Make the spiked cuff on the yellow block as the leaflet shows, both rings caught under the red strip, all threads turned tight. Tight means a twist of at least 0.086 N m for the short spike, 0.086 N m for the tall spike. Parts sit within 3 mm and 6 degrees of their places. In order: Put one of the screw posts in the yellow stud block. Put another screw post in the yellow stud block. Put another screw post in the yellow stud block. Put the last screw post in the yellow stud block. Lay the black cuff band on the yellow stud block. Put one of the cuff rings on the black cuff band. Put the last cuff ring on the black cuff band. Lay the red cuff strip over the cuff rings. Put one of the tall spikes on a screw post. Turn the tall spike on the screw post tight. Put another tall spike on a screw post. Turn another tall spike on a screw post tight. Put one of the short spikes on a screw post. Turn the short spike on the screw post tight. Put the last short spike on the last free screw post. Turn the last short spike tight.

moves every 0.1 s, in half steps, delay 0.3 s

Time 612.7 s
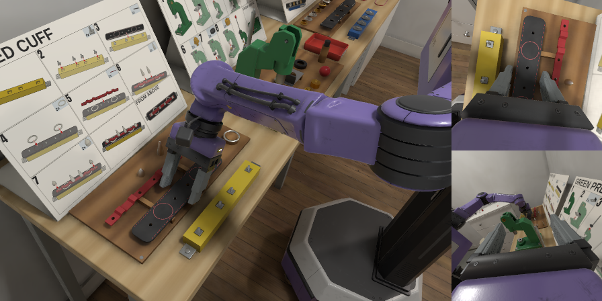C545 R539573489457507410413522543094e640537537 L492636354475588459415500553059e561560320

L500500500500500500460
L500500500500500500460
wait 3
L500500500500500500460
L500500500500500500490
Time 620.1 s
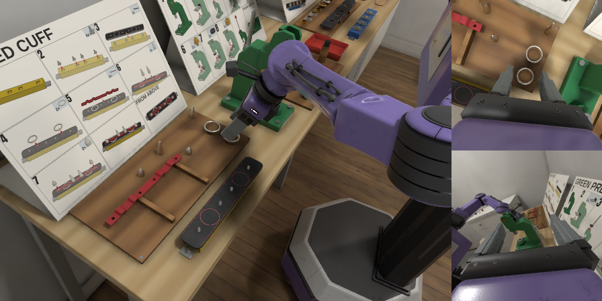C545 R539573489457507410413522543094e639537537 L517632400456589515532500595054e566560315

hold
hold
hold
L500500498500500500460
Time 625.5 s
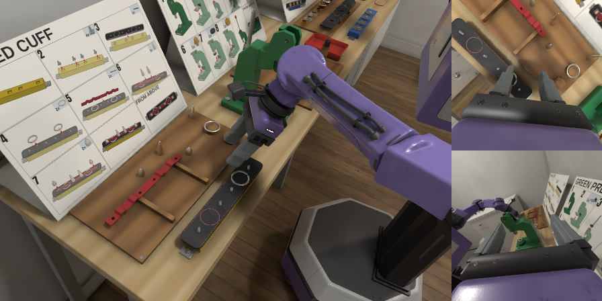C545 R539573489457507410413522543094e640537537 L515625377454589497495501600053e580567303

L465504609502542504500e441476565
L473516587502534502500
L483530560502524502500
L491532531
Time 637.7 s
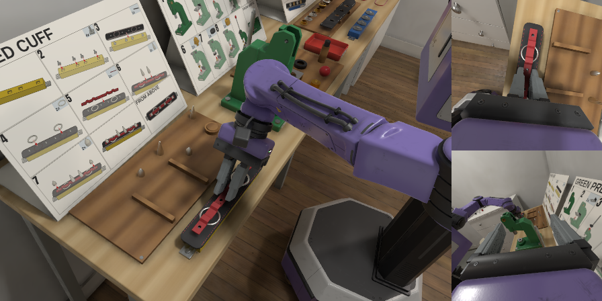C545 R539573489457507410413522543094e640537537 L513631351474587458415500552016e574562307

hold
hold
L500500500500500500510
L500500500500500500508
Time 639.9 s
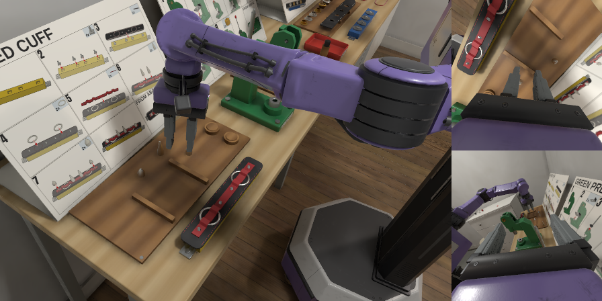C545 R539573489457507410413522544094e639537537 L489623375500599486400501506030e555555330

L481532514
L492524503
L498512500502500502500
hold
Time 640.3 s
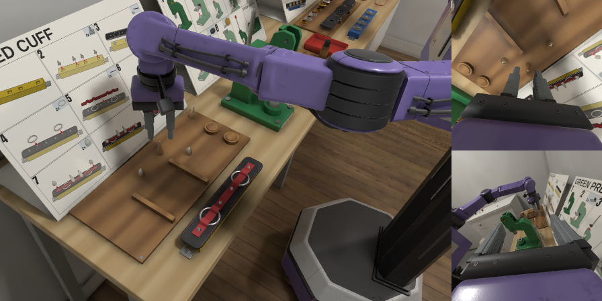C545 R538573489457507410413522543094e640537537 L479627384501600499401501488030e550559341

hold
hold
L500520498500498500497
L500538498
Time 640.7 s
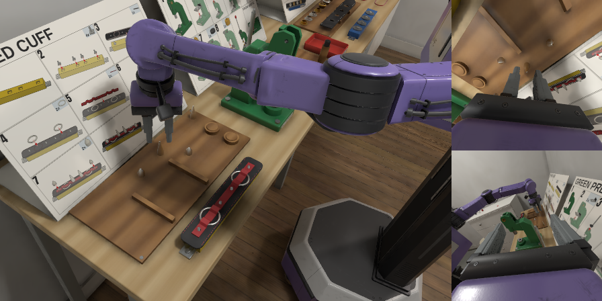C545 R539573489457507410413522543094e639537537 L478629384500600501401500488030e549561341

L502548498
L500542500498500502500
L502532500
L500522500
hold
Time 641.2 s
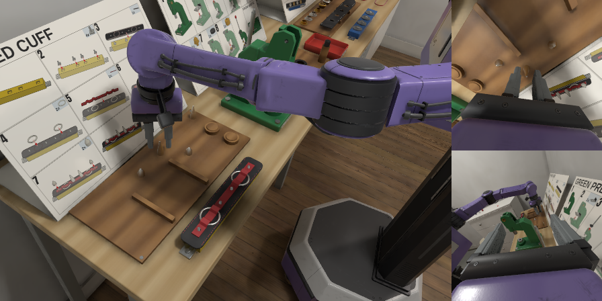C545 R539573489457507410413522543094e639537537 L478633384500600501401500487027e549563342

hold
L500500500
hold
hold
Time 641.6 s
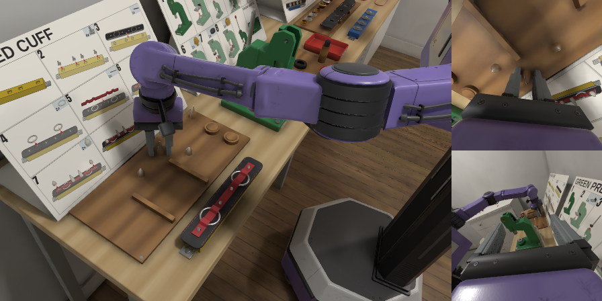C545 R539573489457507410413522543094e639537537 L478639384500600500401500487027e549565342

L500500500500500500473
hold
hold
hold
hold
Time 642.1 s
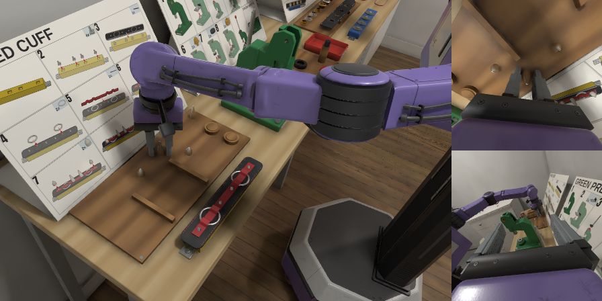C545 R539573489457507410413522543094e639537537 L478639384499600500401499487014e549565342

hold
L500476500
L502452500
L507428493
L519420482500498500500
L529430467500486498500
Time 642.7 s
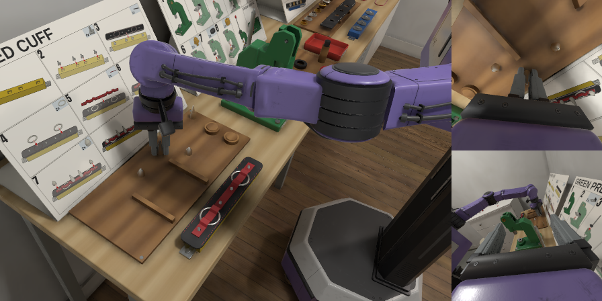C545 R538573489457507410413522543094e639537537 L478637384499600500401499487014e549564342

L542446456502474498500
L555470441502464498500
L564486430500458498500
L572496424500456498500
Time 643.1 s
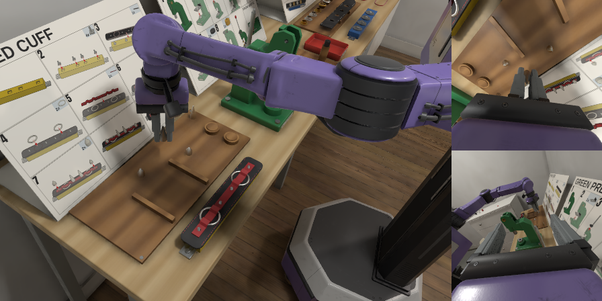C545 R539573489457507410413522543094e639537537 L482624381499600500402499483014e551559336

L575500421500456498500
L575500421500458498500
L575502421500458498500
L574504423500456498500
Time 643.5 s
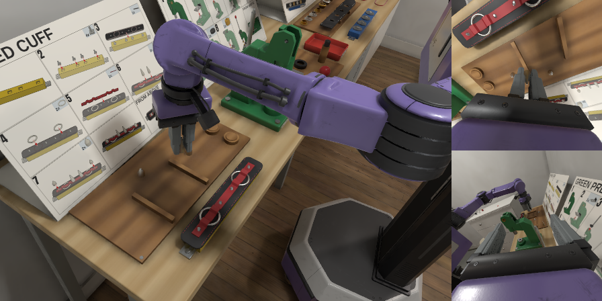C545 R539573489457507410412522543094e639537537 L491621370499600500407499462014e560558322

L570508428500458498500
L553520443500468498500
L535530463500480498500
L519532482
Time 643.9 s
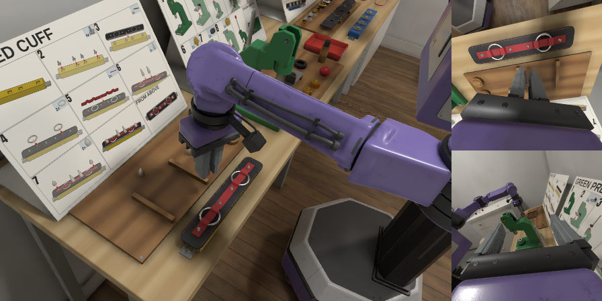C545 R539573489457507410412522543094e639537537 L506621355499600501422500437014e573563308

L507526493
hold
hold
hold
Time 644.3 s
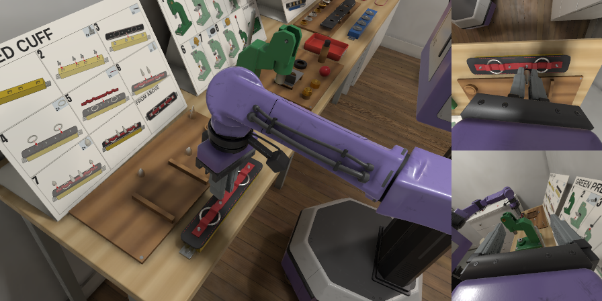C545 R539573489457507410413522543094e639537537 L512625349500600501430500428014e582567302

L500504500500486500500
L500510500500472500500
L500514498498462500500
L502514498498462500500
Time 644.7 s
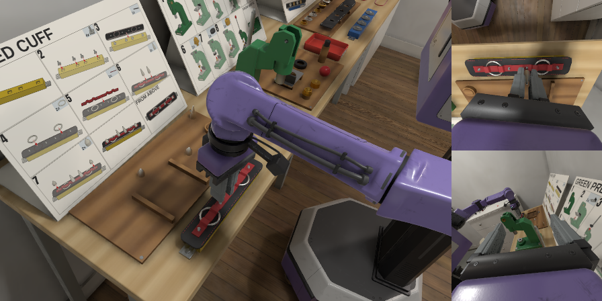C545 R539573489457507410413522543094e639537537 L512627349500600501430500428014e582567302

L502512498500462500500
L502512500500466500500
L500512500500478500500
L500510500
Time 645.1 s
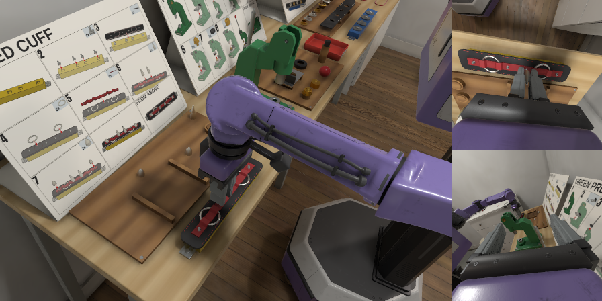C545 R539573489457507410413522543094e639537537 L512629348500600500448500415014e582568302

L500508500
L500508500
hold
L500502500500498502500
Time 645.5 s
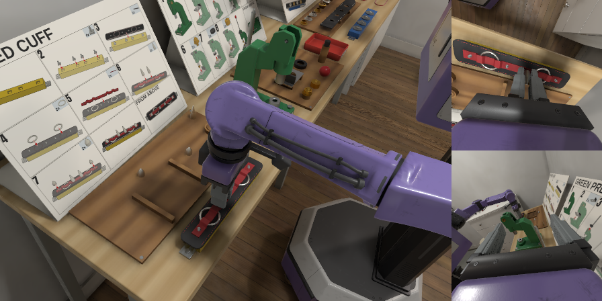C545 R539573489457507410413522543094e639537537 L512631348500600500459500409014e582568302

hold
hold
hold
L500502500500546500500
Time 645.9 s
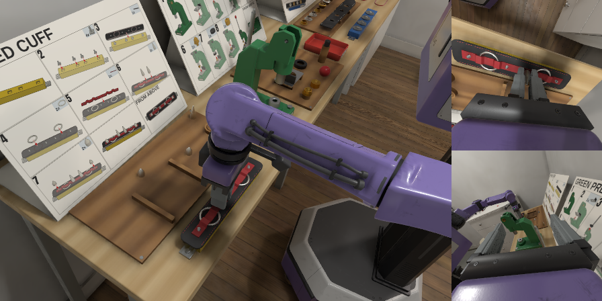C545 R539573489457507410413522543094e639537537 L512632348499600500459500409014e582568302

L500502500500594500500
L500502500500628500500
L500502500500634500500
L500502500500636500500
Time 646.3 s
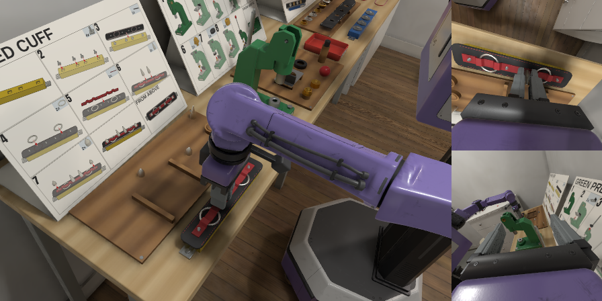C545 R539573489457507410413522543094e639537537 L512632348499600500447500415014e582568302

L500502500500636500500
L500502500500636500500
L500502500498636500500
L502502500500636500500
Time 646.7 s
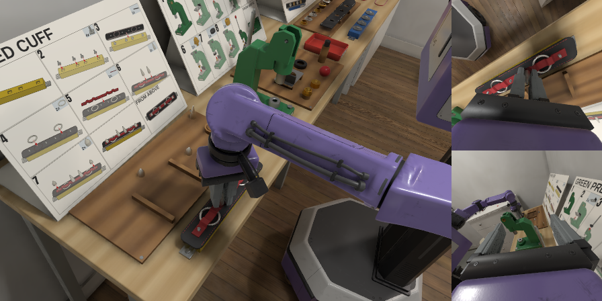C545 R539573489457507410413522543094e639537537 L512632348499600501402500481014e582568302

L502502500500636500500
L502502500500636500500
L502502500500636500500
L502502500500636500500
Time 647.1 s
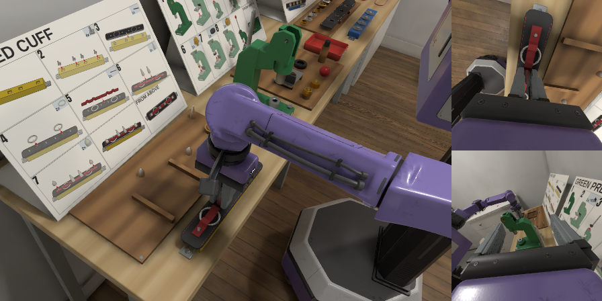C545 R539573489457507410413522543094e639537537 L512632348500600500420499560014e582568302

L502502500500636500500
L502502500500636500500
L502500500500636500500
L502500500500636500500
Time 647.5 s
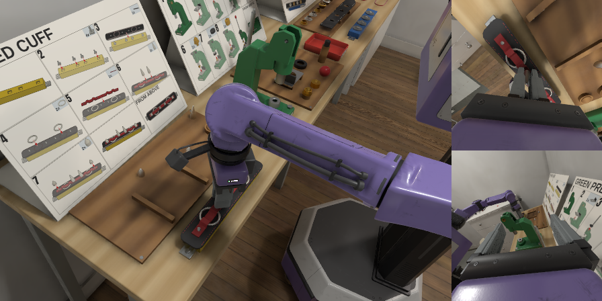C545 R539573489457507410413522543094e639537537 L512632348500600501490499599014e582568302

L502500500500636498500
L502500500500636498500
L500500498500638500500
L500500498500638500500
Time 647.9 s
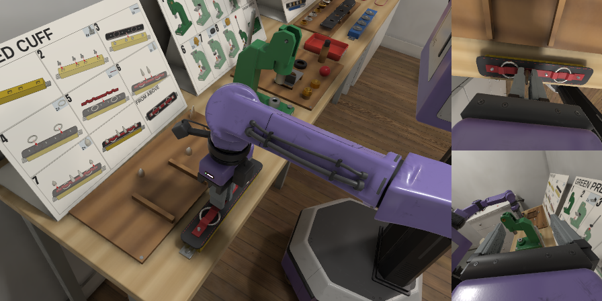C545 R539573489457507410413522543094e639537537 L512632348500600500567500574014e582568302

L500500498500636500500
L500500500500636500500
L500500500500636500500
L502500500500636500500
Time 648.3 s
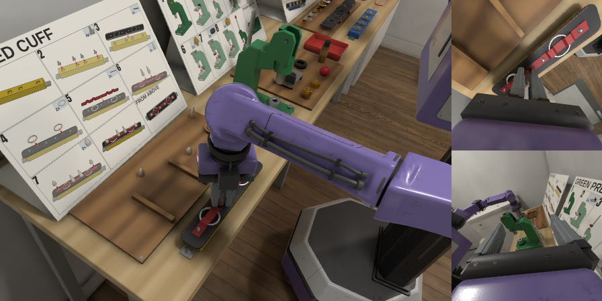C545 R539573489457507410413522543094e639537537 L512632348500600500600500500014e582568302

L502500498498636500500
L502500498498636500500
L500500498498628500500
L500500500500590498500
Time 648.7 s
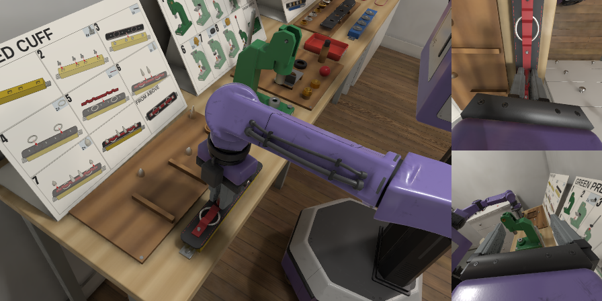C545 R539573489457507410413522543094e639537537 L512632348500600500568500426014e582568302

L500500500500546498500
hold
hold
hold
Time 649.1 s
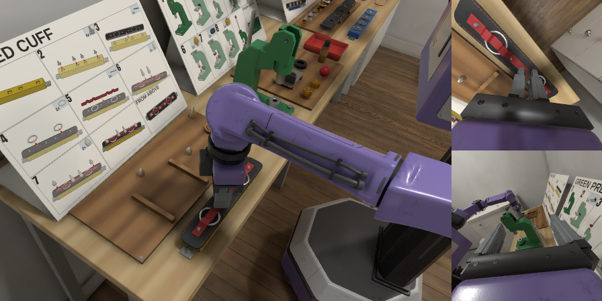C545 R539573489457507410413522543094e639537537 L512632348500600500506500400014e582568302

L500500498500500500510
L500500498500500500508
hold
hold
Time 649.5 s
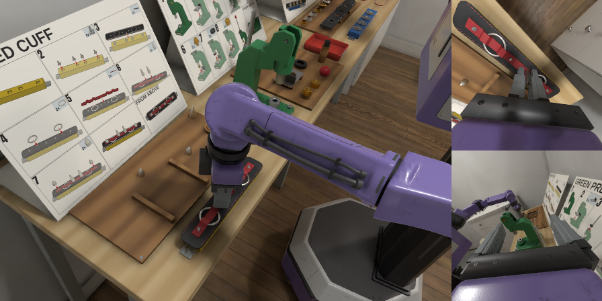C545 R539573489457507410413522543094e639537537 L512632348500600500503500400014e581568302

L500500502500492500500
L500500502500454500500
L502500500500410500500
L500498500500376500500
L502498500500364500500
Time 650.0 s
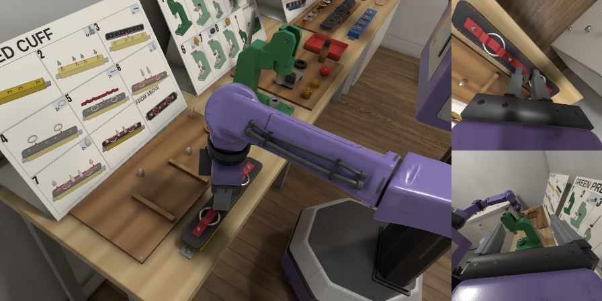C545 R539573489457507410413522543094e639537537 L512632348500600500504500400022e581568302

L500500500500362500500
L500500500500362500500
L500500500500362500500
L500500500500362500500
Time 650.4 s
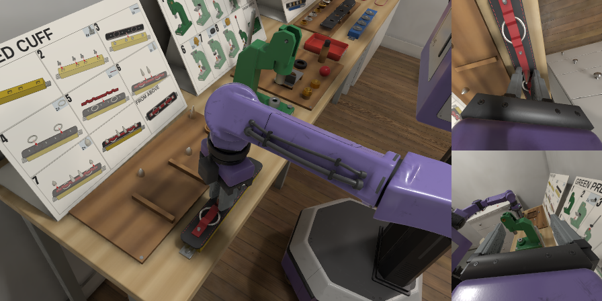C545 R539573489457507410413522543094e639537537 L512632348500600500563500422022e581568302

L500500500500364500500
L500500500500364500500
L500500500500362500500
L502500500500362500500
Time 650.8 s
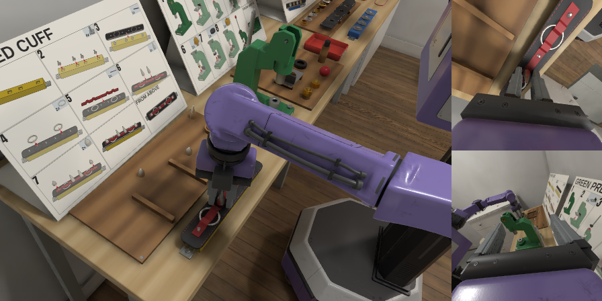C545 R539573489457507410413522543094e639537537 L512632348501600500600499495022e581568302

L502500500498362500500
L500500500498362500500
L500500500500362500500
L500500500500362500500
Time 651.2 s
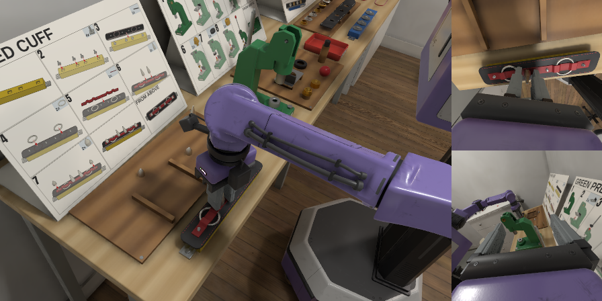C545 R539573489457507410413522543094e639537537 L512632348500600501570499571022e582568302

L500498500500364500500
L500498500500364500500
L500500500500362500500
L500500500500362500500
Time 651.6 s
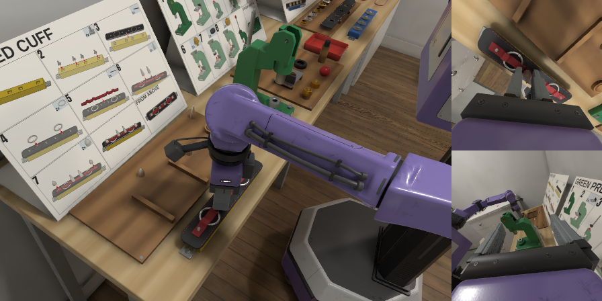C545 R539573489457507410413522543094e639537537 L512632348500600500504500600022e582568302

L500500500500362500500
L500500500500362500500
L500500500500362500500
L500500500500362500500
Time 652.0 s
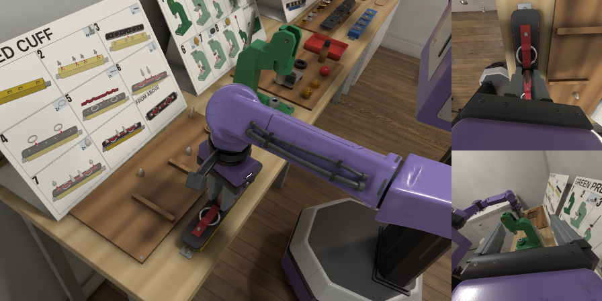C545 R539573489457507410413522543094e639537537 L512632348500600501421499562022e582568302

L500500500500362500500
L500500502500364500500
L500500502500364500500
L502500500500370500500
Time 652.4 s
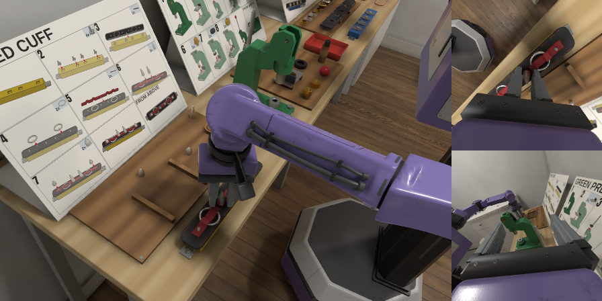C545 R539573489457507410413522543094e639537537 L512632348499600500402499482022e582568302

L502500500500408500500
L502500500502454500478
hold
L500500500500498500500
